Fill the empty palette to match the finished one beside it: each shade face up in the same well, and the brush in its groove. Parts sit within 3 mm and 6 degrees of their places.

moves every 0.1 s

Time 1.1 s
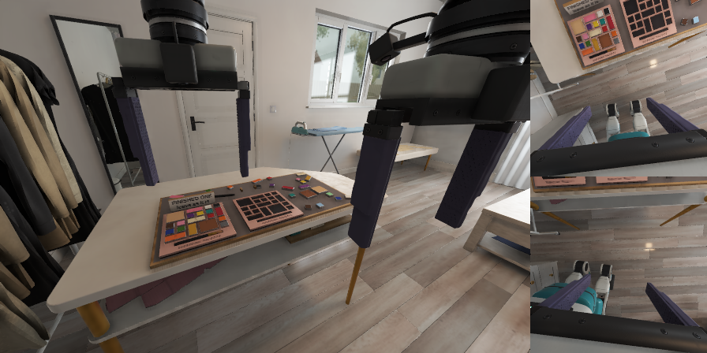C522 R544536295500600500597500524128e607488259 L475528317500600500597500524128e443481252 E486522

hold
R500498500 L500498500
R500493500e500493500 L500493500e500493500
R500487500e500486500 L500487500e500485500
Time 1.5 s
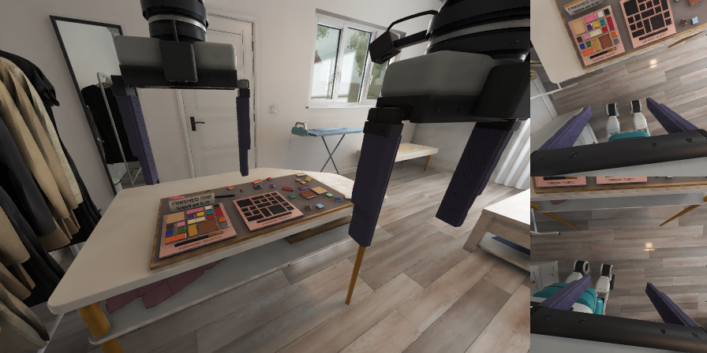C522 R544536295500600500597500524128e607489259 L475528317500600500597500524128e443482252 E486522

R500481500e500481500 L500481500e500480500
R500476500e499479500 L500476500e501480501
R500474500e498478499 L500474500e502480501
R500478500e499479499 L500478500e501480501
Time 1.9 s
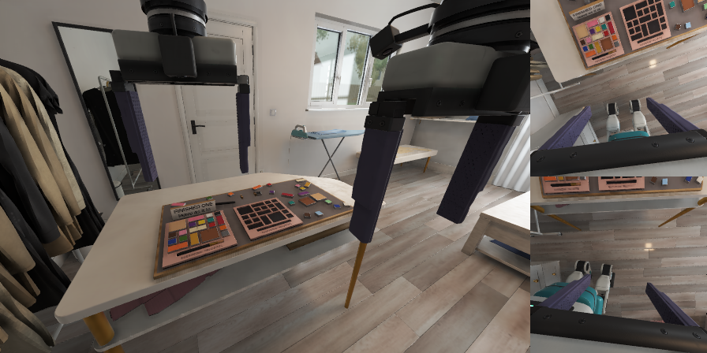C522 R544534295500600500597500524128e607489259 L475526317500600500597500524128e444483252 E486522

R500480500e500480500 L500480500e500480500
R500480500e500480500 L500480500e500480500
R500480500e500480500 L500480500e500480500
R500480500e500480500 L500480500e500480500
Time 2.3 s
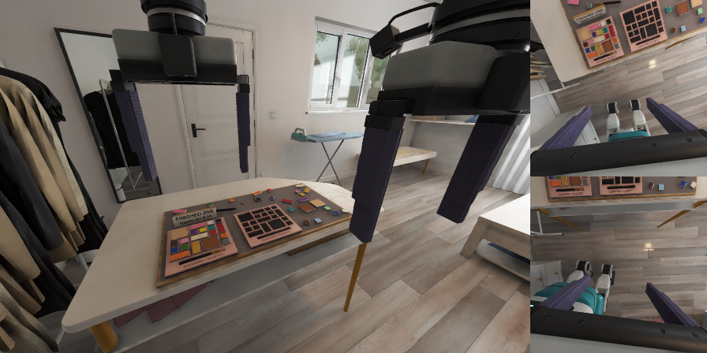C522 R544534295500600500597500524128e607489259 L475526317500600500597500524128e444483252 E486522

R500481500e500480500 L500481500e499480500
R500480500e500480500 L500480500e500480500
R500480500e500480500 L500480500e500480500
R500480500e500480500 L500480500e500480500
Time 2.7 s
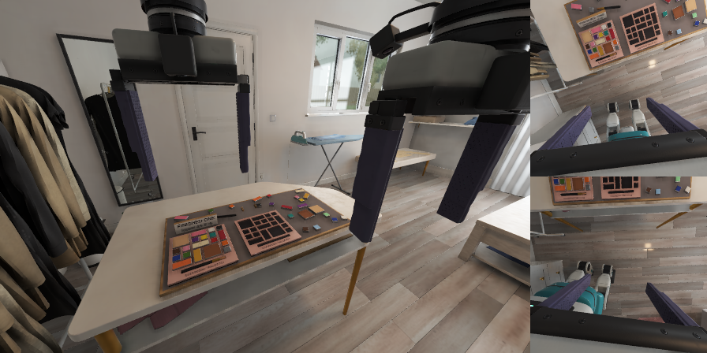C522 R544534295500600500597500524128e607489259 L475526317500600500597500524128e444483252 E486522

R500481500e501480500 L500481500e499480500
R500484500e501481501 L500484500e498479499
R500489500e502484501 L500489500e498481498
R500495500e501492501 L500494500e499489499
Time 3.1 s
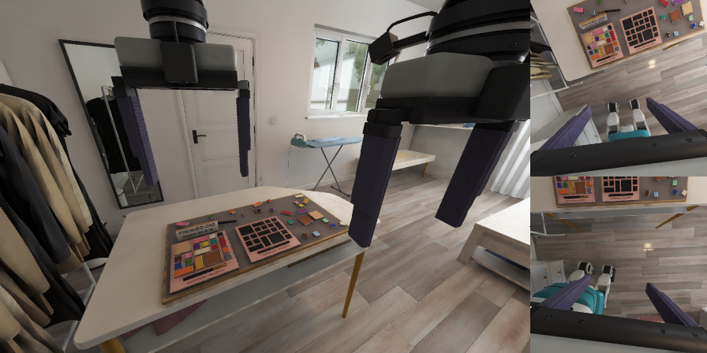C522 R544536295500600500597500524128e607489259 L475528317500600500597500524128e443482252 E486522

hold
hold
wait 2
L500500500
R501499501
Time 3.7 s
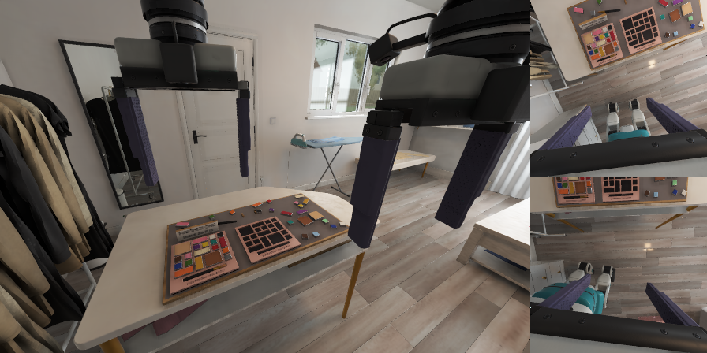C522 R544536295500600500597500524128e607488260 L475528317500600500597500524128e443481252 E486522

R505499502501502501500
R510500505501505501500
R515500508501507502500e510506493
R520500510502510503500e514509490
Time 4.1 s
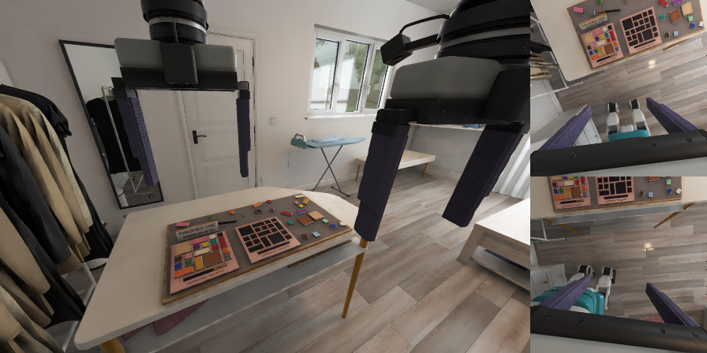C522 R548536297498600501598502518128e610490258 L475528317500600500597500524128e443481252 E486522

R525501511502512504500e518514489
R530504512502513504500e520517489
R533506513502515505500e522521488
R535510512501516506500e523526489
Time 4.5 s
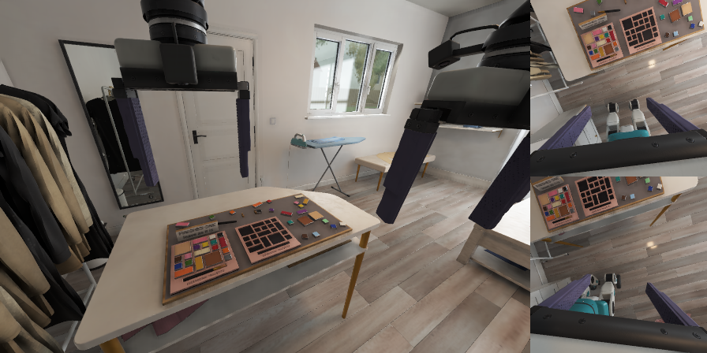C522 R560538302491599505600509498128e619498253 L475528317500600500597500524128e443481252 E486522

R535515512500516506500e523530490
R534520512499516507500e522533493
R532525512498515507500e521537496
R527530512497514507500e518540500
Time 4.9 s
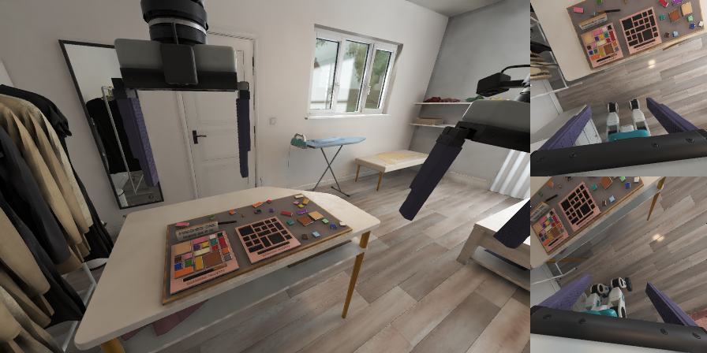C522 R575547308481598507595520474128e630514250 L475528317500600500597500524128e443481252 E486522

R521535512495513506500e515543505
R513538511494511506500e511543510
R504540512494508505500e507542514
R496541513494505504500e503541519
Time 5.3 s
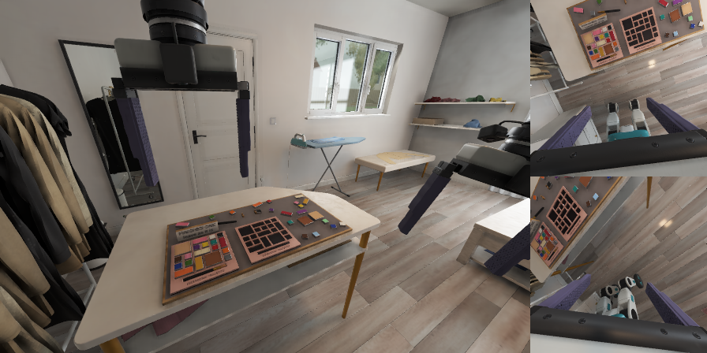C522 R581563313472596503586527457128e635533254 L475528317500600500597500524128e443481252 E486522

R488541512494503502500e497538524
R480538512494501500500e493536529 Le501501500
R474535512495499499500e488532534
R469530513497497498500e484526536
